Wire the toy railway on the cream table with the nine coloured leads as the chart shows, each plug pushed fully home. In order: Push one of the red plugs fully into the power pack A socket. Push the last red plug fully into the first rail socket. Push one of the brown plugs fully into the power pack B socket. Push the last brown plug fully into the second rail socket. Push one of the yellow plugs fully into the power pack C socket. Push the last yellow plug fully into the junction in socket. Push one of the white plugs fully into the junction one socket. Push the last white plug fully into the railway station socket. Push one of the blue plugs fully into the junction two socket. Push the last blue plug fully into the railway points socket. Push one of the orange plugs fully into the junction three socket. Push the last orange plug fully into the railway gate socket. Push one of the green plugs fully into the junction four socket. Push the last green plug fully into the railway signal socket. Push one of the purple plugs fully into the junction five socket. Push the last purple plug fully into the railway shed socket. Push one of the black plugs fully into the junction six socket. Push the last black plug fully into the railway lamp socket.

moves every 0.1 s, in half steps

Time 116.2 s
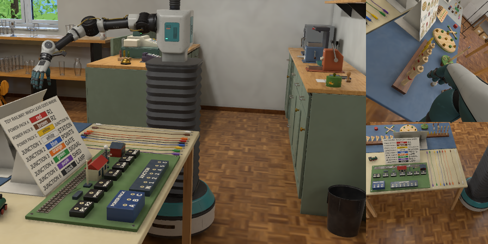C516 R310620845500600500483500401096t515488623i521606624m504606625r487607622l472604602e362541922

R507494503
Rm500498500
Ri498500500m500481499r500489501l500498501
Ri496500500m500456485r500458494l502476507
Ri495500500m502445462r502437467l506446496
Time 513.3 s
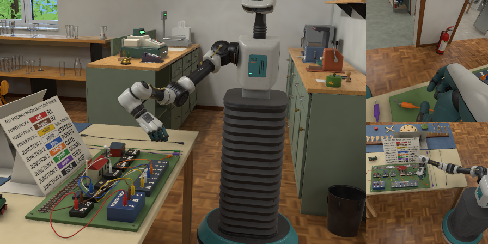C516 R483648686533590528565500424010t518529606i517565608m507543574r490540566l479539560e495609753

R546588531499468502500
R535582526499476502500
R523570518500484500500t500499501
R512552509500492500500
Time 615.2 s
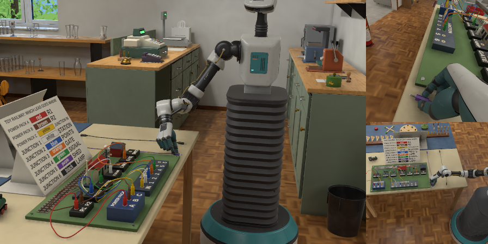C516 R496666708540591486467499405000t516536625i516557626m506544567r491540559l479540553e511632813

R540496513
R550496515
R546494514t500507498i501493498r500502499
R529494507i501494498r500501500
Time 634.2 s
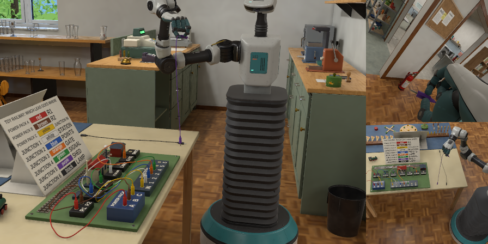C516 R502543726527592471560460431001t519535607i520556608m507545563r490543556l478541551e481577794

hold
hold
hold
hold
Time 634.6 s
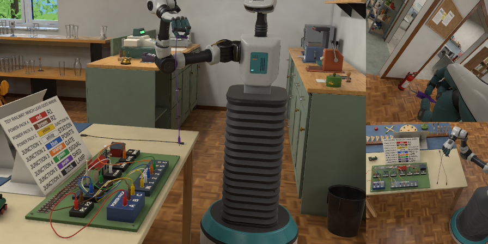C516 R502543726527592471560460431001t519535607i520556608m507545563r490543556l478541551e481577794

hold
hold
hold
hold
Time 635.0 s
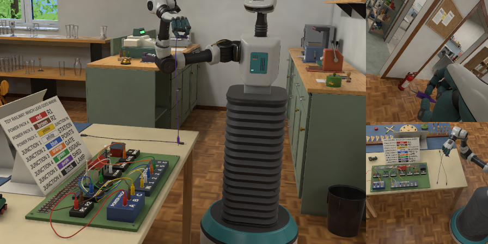C516 R502543726527592471560460431001t519535607i520556608m507545563r490543556l478541551e481577794

hold
hold
hold
hold
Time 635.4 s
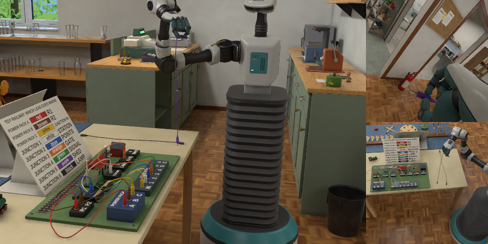C516 R502543726527592471560460431001t519535607i520556608m507545563r490543556l478541551e481577794

hold
hold
hold
hold
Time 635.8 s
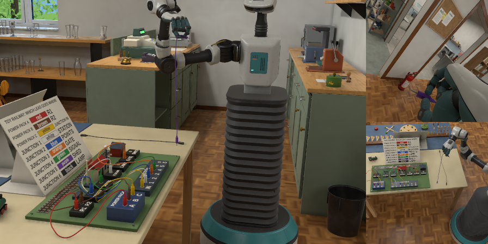C516 R502543726527592471560460431001t519535607i520556608m507545563r490543556l478541551e481577794

hold
hold
hold
hold
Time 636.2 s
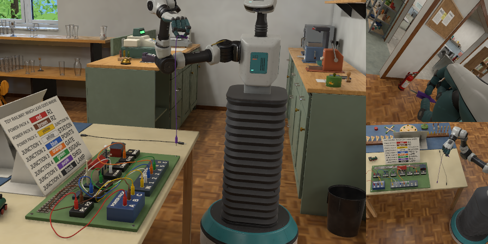C516 R502543726527592471560460431001t519535607i520556608m507545563r490543556l478541551e481577794

hold
hold
hold
hold
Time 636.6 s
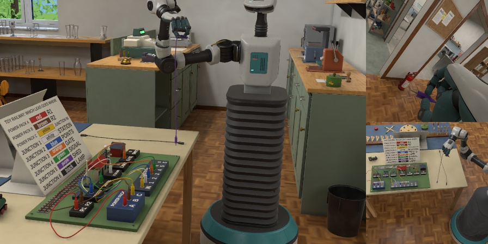C516 R502543726527592471560460431001t519535607i520556608m507545563r490543556l478541551e481577794

hold
hold
hold
hold
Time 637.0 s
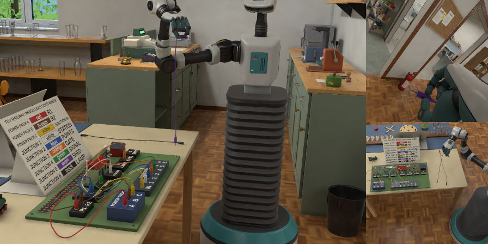C516 R502543726527592471560460431001t519535607i520556608m507545563r490543556l478541551e481577794

hold
hold
hold
hold
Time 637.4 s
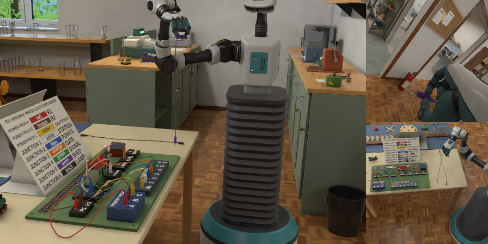C516 R502543726527592471560460431001t519535607i520556608m507545563r490543556l478541551e481577794

hold
hold
hold
B506500500
B517499499
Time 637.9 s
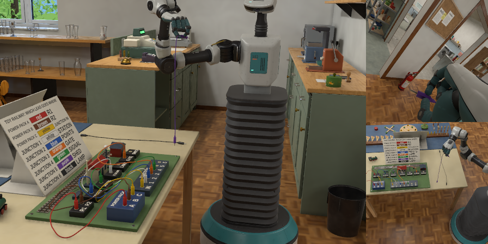C516 R502542726527592470560460431001t519535607i520556608m507545563r490543556l478541551e481577793

B528499499
B537498499
B541498499
B542498498
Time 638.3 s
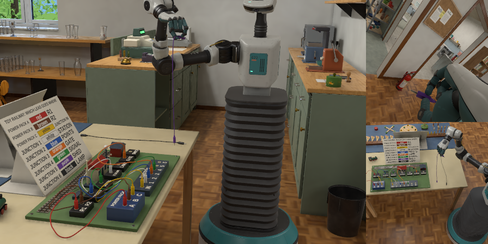C516 R499543713527592471560460430001t519535607i520556608m507545563r490543556l478541551e478577780

B537499498
B529499499
B519499500
hold
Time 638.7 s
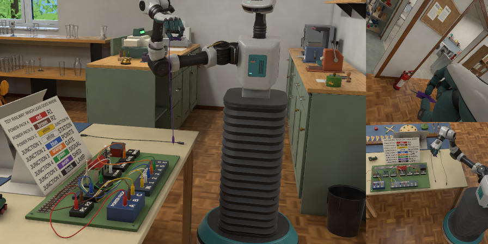C516 R495543701527592471560460430001t519535607i520556608m507545563r490543556l478541551e475576769

hold
hold
hold
hold
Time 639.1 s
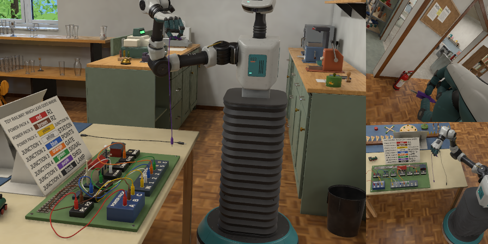C516 R495542702526592470560460430001t519535607i520556608m507545563r490543556l478541551e475577769

hold
hold
hold
hold
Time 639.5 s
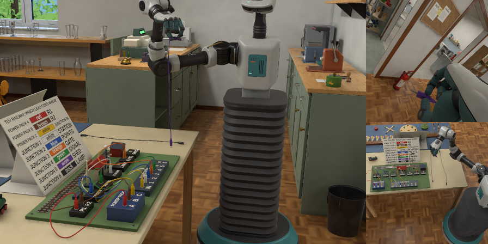C516 R495543700527592471560460430001t519535607i520556608m507545563r490543556l478541551e475577768

hold
hold
hold
hold
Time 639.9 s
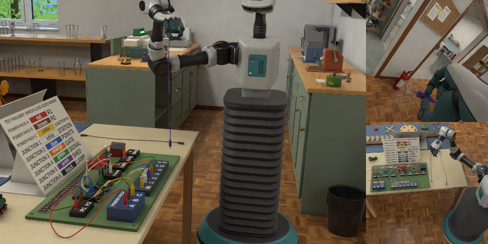C516 R495543701527592471560460430001t519535607i520556608m507545563r490543556l478541551e475577768

hold
hold
hold
hold
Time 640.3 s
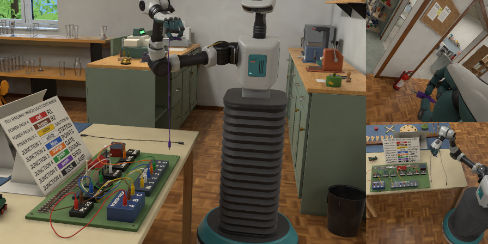C516 R495543701527592471560460430001t519535607i520556608m507545563r490543556l478541551e475577768

hold
hold
hold
hold
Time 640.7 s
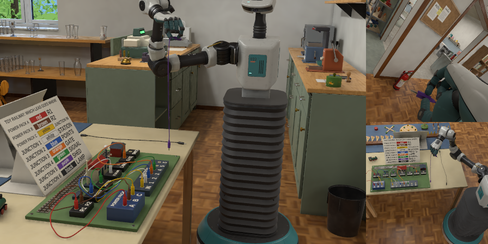C516 R495543701527592471560460430001t519535607i520556608m507545563r490543556l478541551e475577768

hold
hold
hold
hold
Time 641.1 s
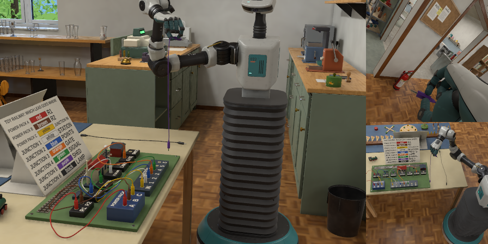C516 R495543701527592471560460430001t519535607i520556608m507545563r490543556l478541551e475577768

hold
hold
hold
hold
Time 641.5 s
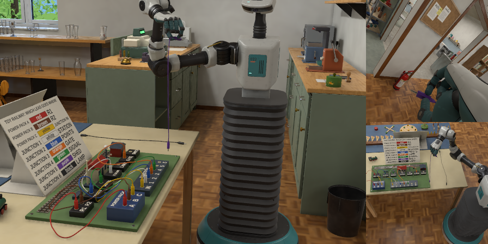C516 R495543701527592471560460430001t519535607i520556608m507545563r490543556l478541551e475577768

hold
hold
hold
hold
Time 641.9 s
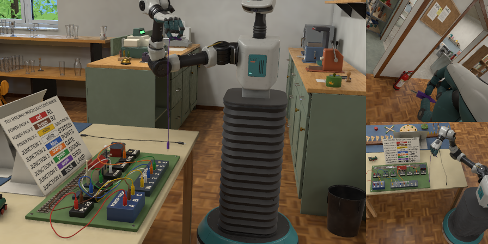C516 R495543701527592471560460430001t519535607i520556608m507545563r490543556l478541551e475577768

hold
hold
hold
hold
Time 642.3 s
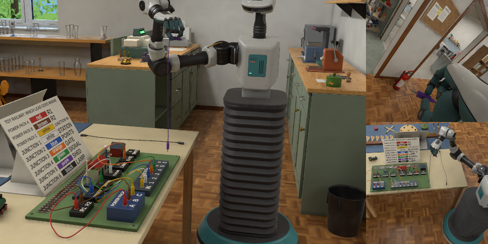C516 R495543701527592471560460430001t519535607i520556608m507545563r490543556l478541551e475577768

hold
hold
hold
hold
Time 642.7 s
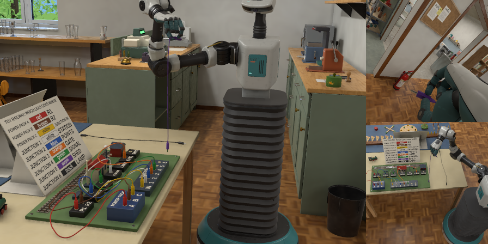C516 R495543701527592471560460430001t519535607i520556608m507545563r490543556l478541551e475577768

hold
hold
hold
hold
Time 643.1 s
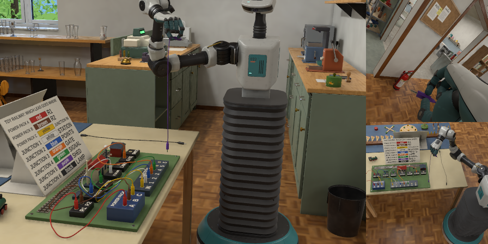C516 R495543701527592471560460430001t519535607i520556608m507545563r490543556l478541551e475577768

hold
hold
hold
hold
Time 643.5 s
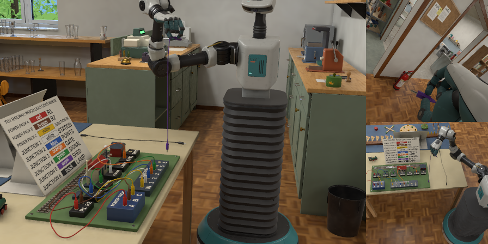C516 R495543701527592471560460430001t519535607i520556608m507545563r490543556l478541551e475577768

R488504487499502504500
R468514471497502507500
R450526451498504512500
R441538443496506516500
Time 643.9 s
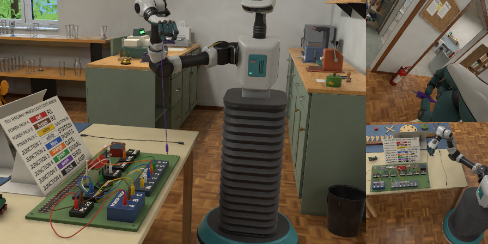C516 R489546695522592469560462430001t519535607i520556608m507545563r490543556l478541551e477578764

R446554445494510526500t502509496
R456568457491514533500t502511495i501491494
R468578466490516537500t502512494i501489493
R472580472490516537500t502514493i502488492
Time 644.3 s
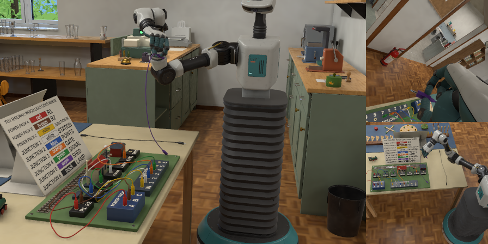C516 R477562684498593463561472426001t519535607i522556608m507545563r490543556l478541551e480584762

R475580471490516537500t501509496i500491494
R475578469490516537500t502507496i498492494
R474582467490516537500i501492495
R474584462492514538500t501507497i501493496
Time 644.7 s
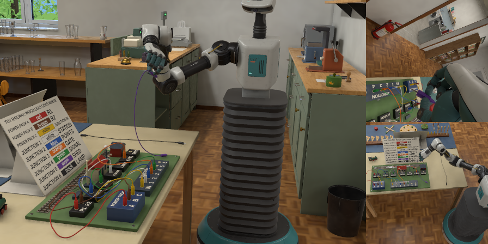C516 R471576678474587459559481421000t520535606i520556608m507545563r490543556l478541551e482596766

R475586454492514538500i501493495
R477586444491516535500t501509496i501491494
R478586436491514533500t501511495i502490493
R481584428492514531500t501512494i502488492
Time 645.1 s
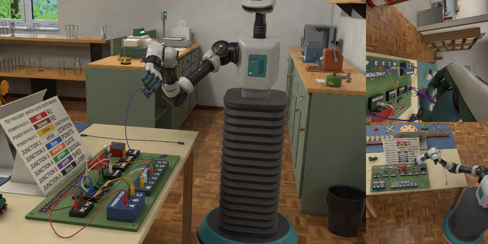C516 R464596665447574458554491416000t520535606i519556607m507545563r490543556l478541551e493611761

R483582423493512529500t501514493i503487491
R483580421492512527500t501515492i503486490
R488580425492512527500t501516491i502484489
R500586434493512529500i503485489
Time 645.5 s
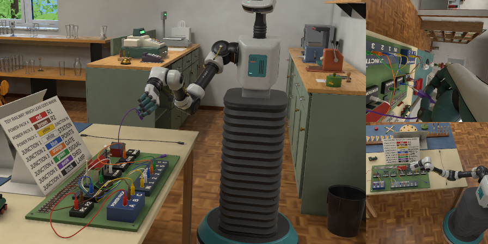C516 R460613650431561460548496412000t520535606i519556608m507545563r490543556l478541551e509619752

R524594454494512528500
R545598479493510525500
R559598502492508521500
R561594515494506515500
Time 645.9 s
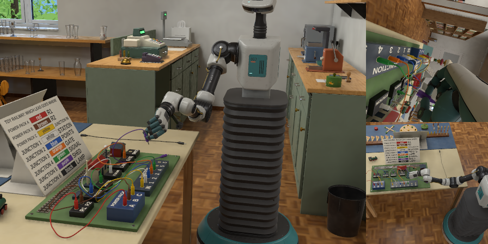C516 R468633646420547463542499409000t520535606i519556608m507545563r490543556l478541551e525629753

R551590518t501514493i503486491
R537586516499502504500t500509496i502490494l500501500
R522570511499500502500t500506497i501493495
R510552506i501492495
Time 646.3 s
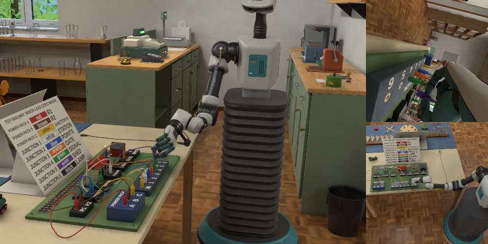C516 R474649649419545463541500409000t519535606i519556608m507545563r490543556l478542551e533635759

R504524501
hold
hold
hold
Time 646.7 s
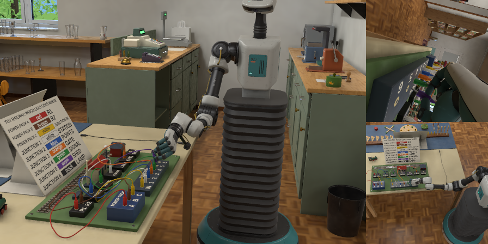C516 R474652649419545463541500409000t519535606i519556608m507545563r490543556l478542551e533636760

hold
hold
hold
hold
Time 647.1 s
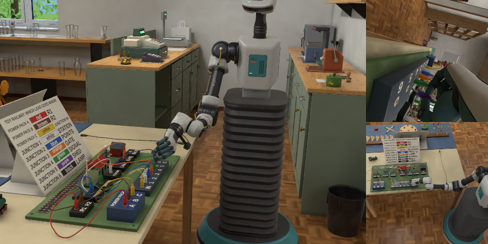C516 R474652649419545463541500409000t519535606i519556608m507545563r490543556l478542551e533636760

hold
hold
R502498505
R503500508
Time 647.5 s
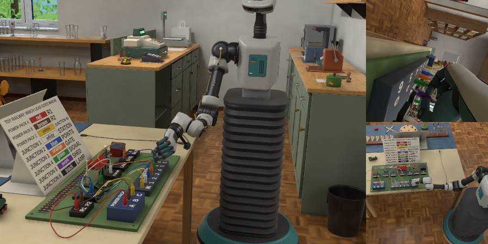C516 R474652649419545463541500409000t519535606i519556608m507545563r490543556l478542551e533636760

R503500508
hold
R501498503
R502502501
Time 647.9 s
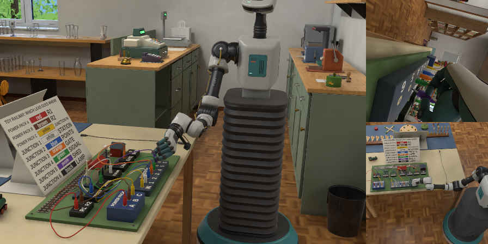C516 R474653650419545463541500409000t519535606i519556608m507545563r490543556l478542551e534636761

R502504501
R502504501
hold
hold
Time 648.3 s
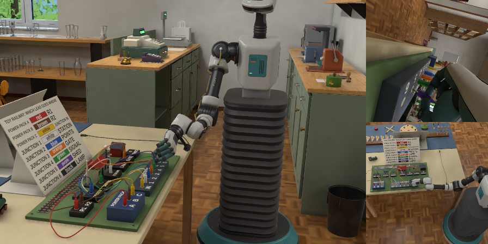C516 R474654650419545463541500409000t519535606i519556608m507545563r490543556l478542551e534636761

hold
hold
hold
Rt500506498
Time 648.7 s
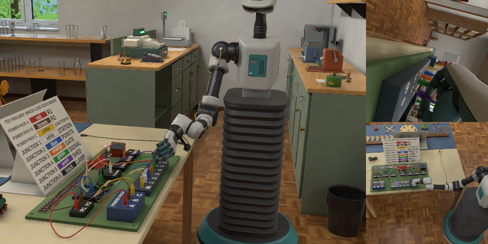C516 R474654650419545463541500409000t519535606i519556608m507545563r490543556l478542551e534636761

hold
Rt500507497i502491494
Ri502492494
hold
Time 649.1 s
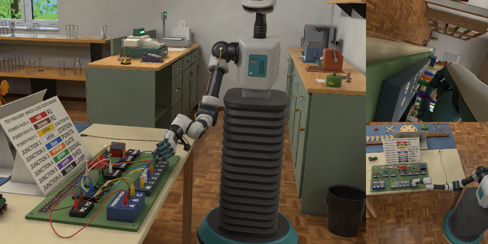C516 R474654650419545463541500409000t519535606i519556607m507545563r490543556l478542551e534636761

Rt500506498
R504498501t500507497i502491494
R507500503i501492495
R509502505t500508496i501490493
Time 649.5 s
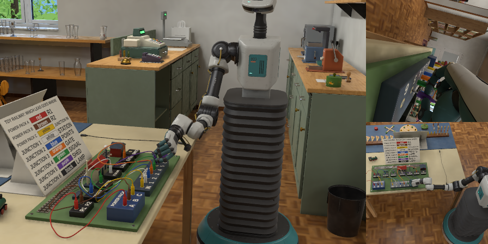C516 R475654649419545463541500409001t518535606i520556608m507545563r490543556l478542551e534636761

R510502506502500501500t500510496i500488492
R509502505t501512495i501487491
R509502505t502513494i500485489
R507502505t503514492i501483487
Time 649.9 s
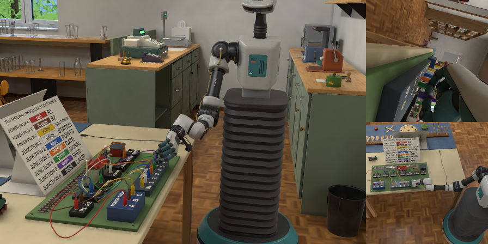C516 R476654650418545463541500409000t517536606i519556608m507545563r490543556l478542551e535637761

R505504504t504515492
R503506503
R503508503
R503508503
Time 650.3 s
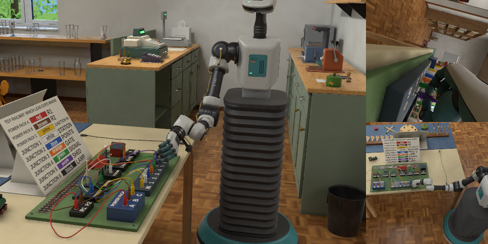C516 R476655650418544463541500409000t517536606i519556608m507545563r490543556l478542551e535637762

hold
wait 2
R503504503
R503508503
R503512503
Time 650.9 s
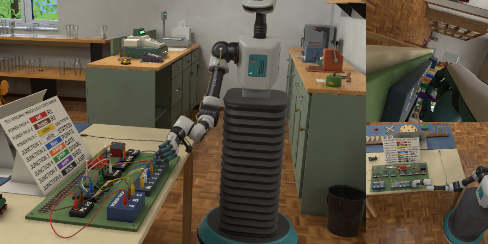C516 R476656650418544463541500409000t517536606i519556608m507545563r490543556l478542551e535637762

R503516503501500498500
R503518503
R502520505
R502522505
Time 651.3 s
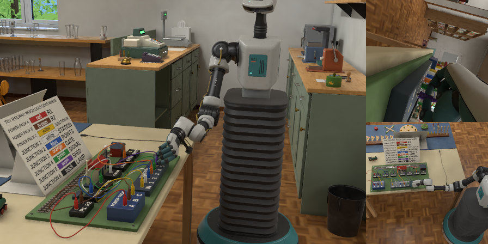C516 R476657650418544463541499409000t516536606i519556608m507545563r490543556l478542551e535637762

R502524505
hold
hold
hold
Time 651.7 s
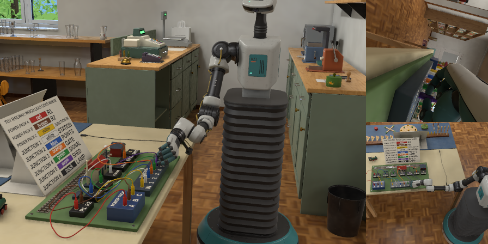C516 R476658650418544463541499409000t516536606i519556608m507545563r490543556l478542551e535637762

R501504503t503509496i502489493
R500494500t500502499i500498499
R501492498503502499500t500498500i500502500
Rt500496501i500504500
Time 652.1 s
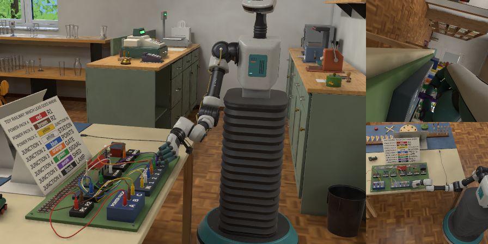C516 R476658650419546464541500409002t516534606i518557608m507545563r490543556l478542551e535637761

R500494500500500500500t500493500i499509500m500499502r500499501l500499501
R504492501t501493500i499508500m500499506r500499502l501498505
R520484510t501496500i499505500m500498507r500498506l500499503
R540474520t501500500m500499507r500499504l501498505
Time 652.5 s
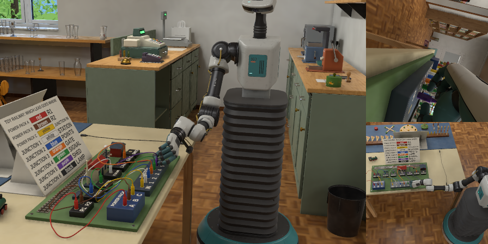C516 R477657650419546464541500409013t517527606i518566608m507543568r490541559l478541554e536637762

R551462524m500500505r500498504l500500503
R551452524m500501504r500498503
R540430518r500499503l500500502
R527410513
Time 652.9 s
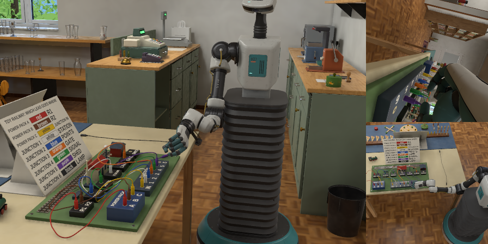C516 R487647655419546464541500409012t517528606i517566608m507544574r490539563l478540557e543640765

R514400514504500491500
R504408519509502482500r500501501l501500501
R489434522513502473500r500501501
R481470523513502466500r500501501l501499501
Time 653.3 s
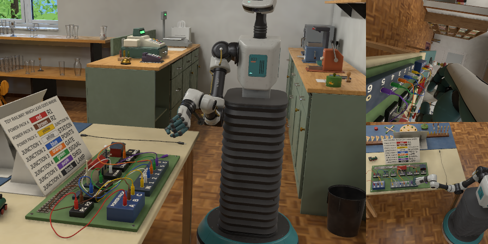C516 R488631658424556467540500409012t517528606i517566608m507544574r490540565l479540559e540637760

R476490523514502463500r500500501
R476496523514502463500r500500501
R476494523514502463500
R477496521516502463500
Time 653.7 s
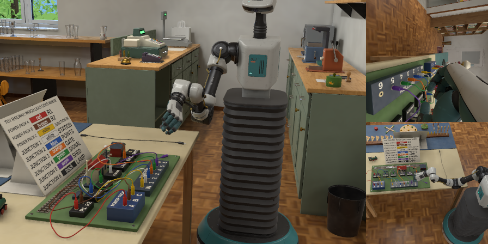C516 R483631663441576474539499408012t517528606i517566608m507544574r490540566l479539560e526633759

R477496521517502462500
R477498521514502463500
R477496521514502463500
R477498521514502463500
